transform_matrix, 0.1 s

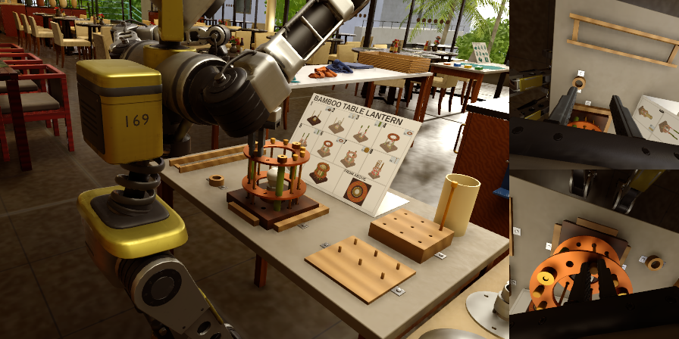R 289 13 946, 4 0 -100, -52 85 -2, 12. L 346 300 1002, 1 0 -100, 100 1 1, 51. Base. Camera -325 -745 1297, 58 72 -38, 79 -61 7
right matrix: -0.851 -0.524 0.036 0.289 -0.525 0.851 -0.002 0.013 -0.030 -0.020 -0.999 0.946; gripper: 0.012
left matrix: -0.010 1.000 0.006 0.346 1.000 0.010 -0.002 0.300 -0.002 0.006 -1.000 1.002; gripper: 0.051
base: 0.000 0.000 0.000

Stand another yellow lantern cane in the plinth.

right matrix: -0.851 -0.524 0.036 0.289 -0.524 0.851 -0.002 0.013 -0.030 -0.021 -0.999 0.946; gripper: 0.027
